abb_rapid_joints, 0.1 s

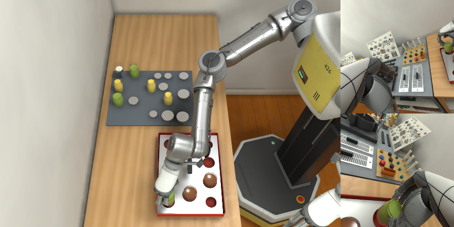R joints 76 6 -78 61 57 -46 33, 722 206 113, 0 0 -100, 70 71 0, 36, tips 14 23 134, 26 76 135, 7 76 135, -11 46 60. L joints 66 131 -65 133 -91 52 -133, 384 449 362, 0 0 -100, -95 -30 0, 104, tips 9 10 133, 25 -112 135, 6 -113 135, -11 -113 131. Torso joints 791. Base. Camera 809 595 1268, -13 -54 -83, -97 24 0
T_ROB_R: MoveAbsJ [76.0,6.1,-78.1,60.8,57.3,-46.3,33.0], vmax, fine, tool0;
T_ROB_R: g_MoveTo 36.4;
T_ROB_R: Set_thumb [14.1,23.4,134.1];
T_ROB_R: Set_index [25.5,75.8,135.4];
T_ROB_R: Set_middle [6.6,76.2,135.2];
T_ROB_R: Set_ring [-10.7,46.3,60.2];
T_ROB_L: MoveAbsJ [66.3,131.4,-64.9,133.0,-91.2,51.8,-132.7], vmax, fine, tool0;
T_ROB_L: g_MoveTo 103.7;
T_ROB_L: Set_thumb [8.8,9.9,133.1];
T_ROB_L: Set_index [24.9,-112.5,134.8];
T_ROB_L: Set_middle [6.5,-112.6,135.3];
T_ROB_L: Set_ring [-11.4,-113.2,131.3];
Set_torso [790.8];
Set_base [0.0,0.0,0.0];

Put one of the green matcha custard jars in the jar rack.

T_ROB_R: MoveAbsJ [75.8,6.0,-78.2,60.6,57.2,-46.1,33.0], vmax, fine, tool0;
T_ROB_R: g_MoveTo 21.8;
T_ROB_R: Set_thumb [15.1,44.4,129.1];
T_ROB_R: Set_index [24.5,65.8,133.3];
T_ROB_R: Set_middle [6.8,64.5,131.2];
T_ROB_R: Set_ring [-10.7,45.9,60.3];
